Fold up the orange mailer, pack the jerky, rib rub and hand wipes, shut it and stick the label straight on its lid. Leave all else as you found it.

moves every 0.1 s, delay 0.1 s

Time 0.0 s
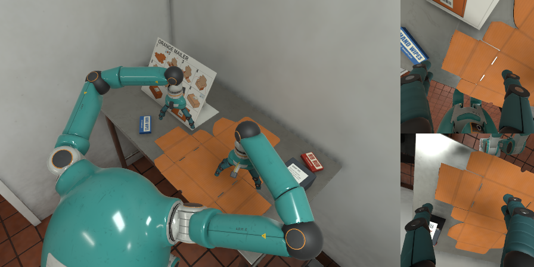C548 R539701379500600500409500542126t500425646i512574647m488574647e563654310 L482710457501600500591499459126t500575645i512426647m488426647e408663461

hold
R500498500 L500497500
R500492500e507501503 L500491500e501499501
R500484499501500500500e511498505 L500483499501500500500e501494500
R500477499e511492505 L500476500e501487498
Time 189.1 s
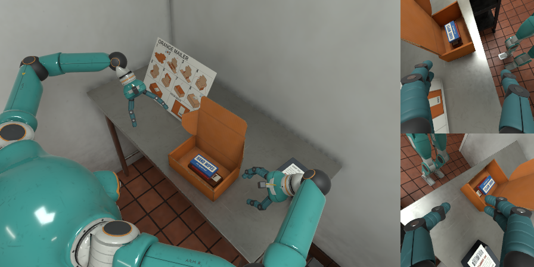C548 R546693364443574536496454589063t500459645i512540646m488540647e534653284 L456692448547578459415529456126t500575646i512427647m488427647e353649462

Rt500498500i500501500m500501500
Rt500492502i500508502m500508501
Rt500481503i500515502m500516502 Lt500499500
Rt500472501i500527501m500527501
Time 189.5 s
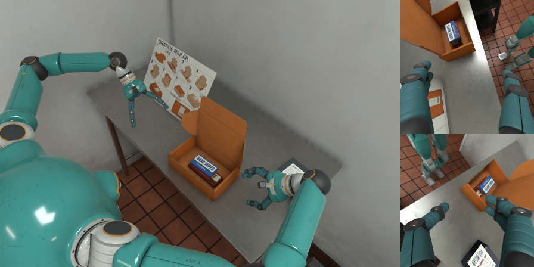C548 R546693364443574536496454589079t500451647i512547648m488547648e534653284 L456692448547578459415529456126t500576646i512426647m488427647e353649462

Rt500477499i500527499m500526499
Rt500486498i500519498m500519498
Rt500491498i500509498m500509498
Rt500494498
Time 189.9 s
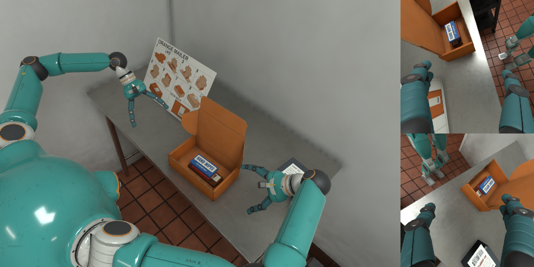C548 R546693364443574536496454589126t500428646i512573647m488573647e534653284 L456692448547578459415529456126t500575646i512426647m488427647e353649462

hold
R501500502t500507500i500494500m500493500 L502500501t500494500i500506500m500506500
R503500507499502501500t500513500i500488500m500488500 L507500503t500488500i500512500m500512500
R506500513499504502500t500512500i500489500 L513500506499501499500
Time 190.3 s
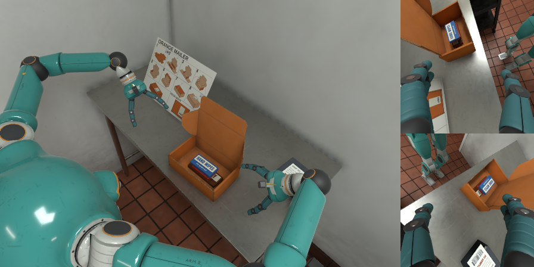C548 R546693365443574536497454589119t500431646i512567647m488567647e534653285 L457692449547578459415529456119t500569646i512432648m488433647e355649462

R509500519499506502500t500510499i500490499m500490499 L519500509499501498500t500491499i500510499m500510499
R511499523498507503500t500507500i500490500m500490500 L523500511499501498500t500493499i500510499m500510499e523503502
R511499525498508503500t500506500i500489500m500489500 L525499512499501498500t500494500i500510500m500511500e525503501
R511500525498508503500t500505500i500488500m500489500 L525499512499501497500t500494500i500511500m500512500e525505501
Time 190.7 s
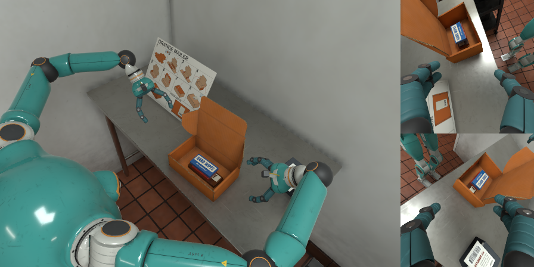C548 R551692375444572540508457590095t500442646i512554647m488555647e536656294 L466692453548576457415530458096t500558645i512446647m488446646e364651463

R511500524497508503500t500506500i500489499m500489499 L525500512499502497500t500493500i500512498m500513497
R511500524497508503500t500507500i500489494m500489495 L525500512499502498500t500492500i500511495m500512493
R512499525498508502500t500508500i500488488m500488489 L525498511499501498500t500492500i500512489m500513487
R512500525498508502500t500509498i500489485m500488485 L524499511499501497500t500492499i500511486
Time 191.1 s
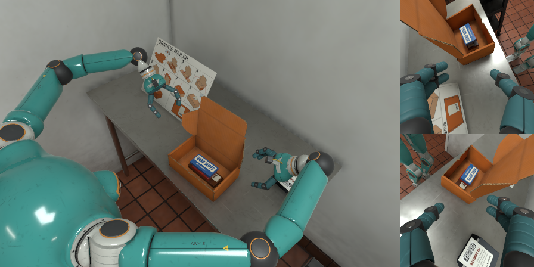C548 R556692386446572544520461590072t500450646i512539641m488540642e537658305 L477692458550573454415532459072t500550646i512460642m488462640e376654462

R511499525498508503500t500509495i500496493m500496493 L525499512500501497500t500492495i500504493
R510499522498507503500t500509492i500497495m500497494 L523499511500501498500t500491492i500503494m500502496
R508500518499505502500t500509488 L518500508t500490488m500501497
R505500511499504501500t500504493m500498497 L511500505500500499500t500495493i500502497
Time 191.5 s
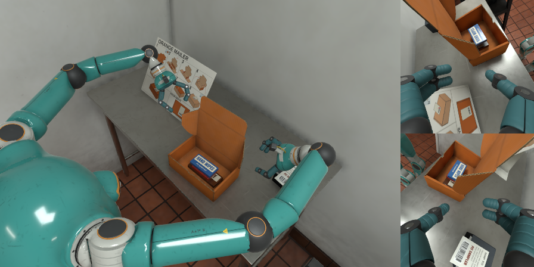C548 R560692395447571547531464588053t500462638i512532632m488533632e537659317 L487691463551571452415534460054t500538638i512467632m488468632e388656460

R502500505t500503495 L505499503500500499500t500497495
Rt500502496i500500499 Lt500498496
Rt500503498m500499500 L500500500t500497499i500501500m500501500
Rt500503501i500497499m500497499 Lt500497501i500503499m500504499
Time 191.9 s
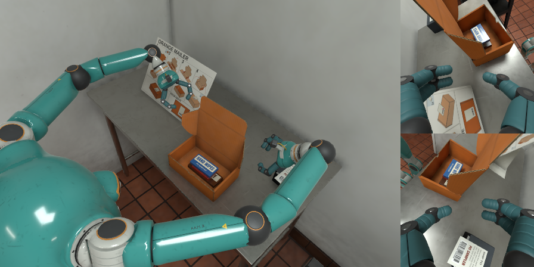C548 R561692397448571548533465588049t500466631i512532631m488532631e536659319 L488691463552571452415535460049t500534631i512468631m488468631e390656459

R498500502t500501499i500501500m500501500 L502501498t500499499i500499500m500501500
R493500505i500501500m500501500 L506500494i500499500m500499500
R487499510500501500500t500500497 L512500488499500500500t500500497
R480499516500502500500e501498493 L519500481e513497495
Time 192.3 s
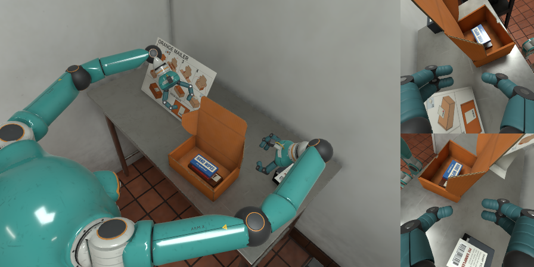C548 R558692399448571548533465588048t500467630i512532630m488532631e537659318 L491691461552571452415535460048t500533630i512468630m488468631e392656459

R475500518 L522500477e514496494
R475500516 L519500476e512498495
R476502512501499500500 L514503477501501499500e507501498
R477503508502498498500 L510504478502502498500
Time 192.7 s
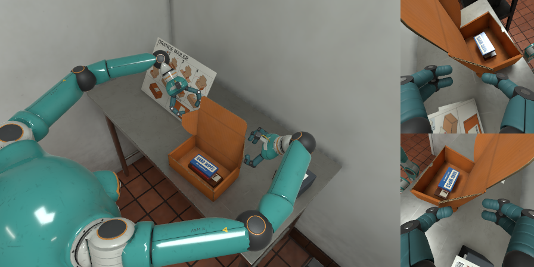C548 R547692406449571548534465587048t500467629i512532630m488532631e537659315 L499692451552571452415535461048t500533630i512468630m488468631e397655457

R478505504504496497500 L505505478503504497500
R479506499505495496500 L500506478504505496500
R479511495506494495500t500500501 L496510479505506494500
R481513492507492494500 L493513480507508493500
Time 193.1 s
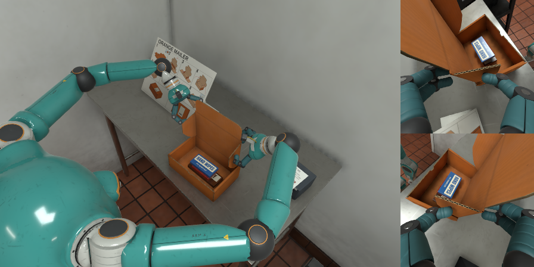C548 R538695406450571550525457587048t500467629i512532630m488532631e537661309 L500695441552570452415543470048t500533629i512468630m488468631e394657458

R483515490507491493500 L491516482507508493500t500501500
R485517489507492493500 L490517484507508493500
R486519489507492493500i500499500 L489519485507508494500e487506504
R488519490507492493500 L491520486507508494500
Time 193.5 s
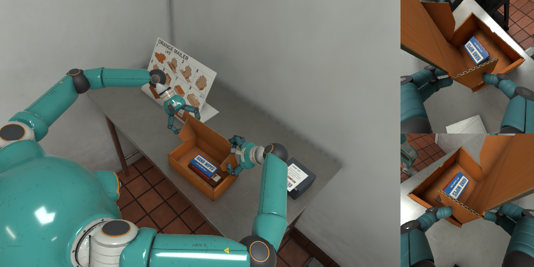C548 R531702401451571551509446584049t500467630i512533630m488532631e537664300 L495702434554570454417554485049t500534629i512467631m488468631e388661460

R490520492507493493500 L492521489507507494500t500500501i500501500
R492521494506494494500e499504489 L493521491506506495500
R493519495505494495500 L495520493506506495500i500502500
R494517495505494494500i500498500 L496518494506507495500
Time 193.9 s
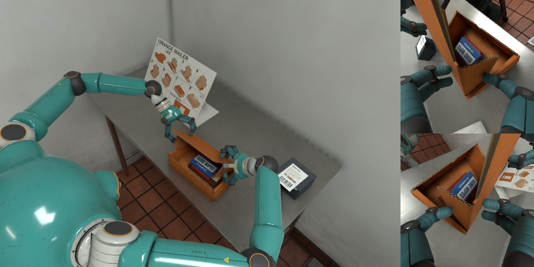C548 R527711398452570552495438579048t500466630i512533630m488532631e537666295 L492711430555570455421562499050t500534630i512467631m488468631e385665461

R495513495507492493500 L495513494508509494500t500499500
R494507493508488491500 L494507493510512492500i500503500
R493502493509485489500t500501499 L493502492512514491500
R493500493510484488500i500498500 L493500492512515490500
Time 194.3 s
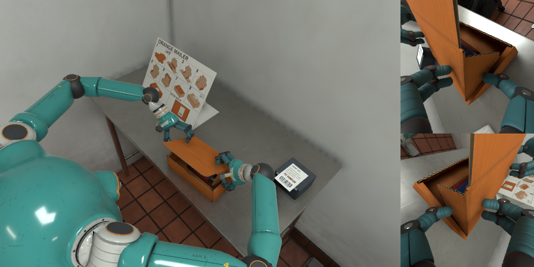C548 R524715395453570553474431568049t500466630i512533631m488532631e536668291 L490714427556570456431569522049t500534630i512468631m488468631e382668461

R493501492511484488500 L493501492512516490500t500499500e494500501
R493502492511485488500t500501500 L493501493513516490500
R495501493507490492500 L494500495509511494500t500499501
R500502496498502502500t500501501 L496502500498498502500
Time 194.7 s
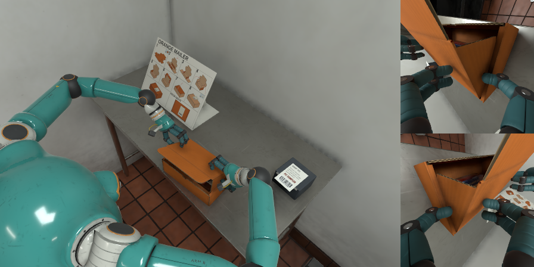C548 R522715392453570553450429550048t500467629i512533631m488532631e535668287 L487714424556570456447571547048t500533630i512469631m488468631e380668462

R505502499492512509500 L499502505490488507500t500501500
R507502500489516512500 L500502506487484510500t500500499i500500499
R506502500489516513500t500500499 L500501506487484510500i500499500
R506502500489516513500 L499501506488484510500
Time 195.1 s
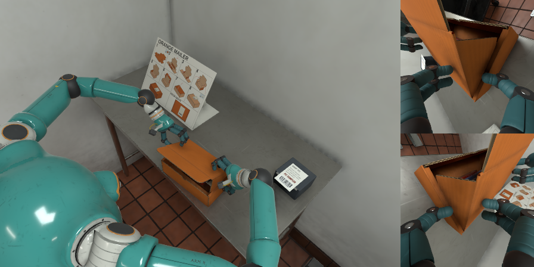C548 R524716391452570553474431568047t500467630i512532631m488532631e535668288 L486715426556570455431569522047t500533630i512469630m488468631e379668462

R506502500489516512500e501494502 L499502506488484510500
R506502500489517512500 L500502506487484510500
R506501500489517512500 L500502506487484510500
R506502500489516512500 L499501506488484510500e500493500
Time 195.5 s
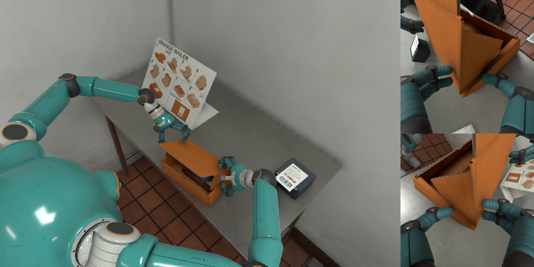C548 R527716391453570553505442581047t500467629i512532631m488532631e535666289 L486716429556570456419559491048t500533629i512468631m488468631e379667462

R506502500489516512500 L499501506488484510500e500493500
R506501500490516512500i500499499 L500502506488484510500e500496500
R506503499489516512500 L500503506487484510500e500497500
R506502500489516512500 L500501506487484510500
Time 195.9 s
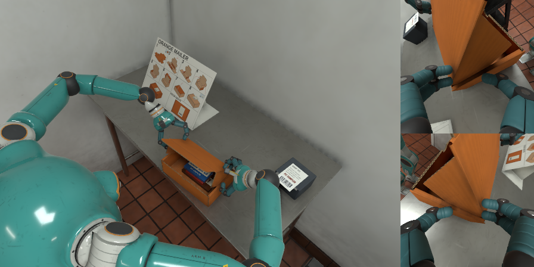C548 R529717391453571553535460585047t500467629i512531630m488532631e536665290 L486717432556570456417541461048t500533629i512468631m488468631e378665462

R506502500490516512500i500501500 L499501506488485510500
R505502500490516513500 L499503506488485510500
R506501500489516512500 L499502506488484510500
R506502500489516512500 L499501506488484510500
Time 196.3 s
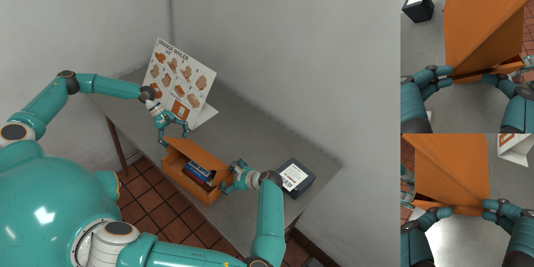C548 R532718391453570553561483577047t500467629i512532630m488532631e536664291 L485718434555571456425519436048t500533629i512468631m488468631e378664462

R505502498490517512500 L500499505488485508500
R505501496493518511500 L500496505490487506500
R503500492497519509500 L500486504495491502500
R501501487501520507500 L501469501504498493500e489480502
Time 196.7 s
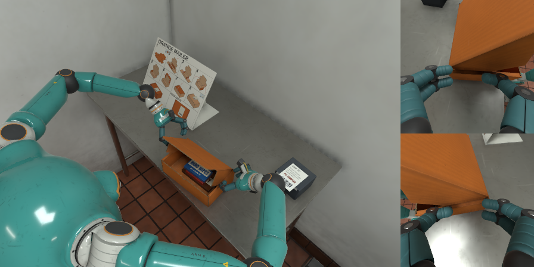C548 R534718390456569558581502559047t500467629i512532630m488532631e535662287 L485715437558569457438503422048t500533629i512468631m488468631e377662462

R500500483503521505500 L502455500512504486500
R499500482504522504500e488479467 L502450499514506483500
R499500484504521504500e488477473 L503450499513506484500
R500500488503516503500e490484480 L506452497510505487500
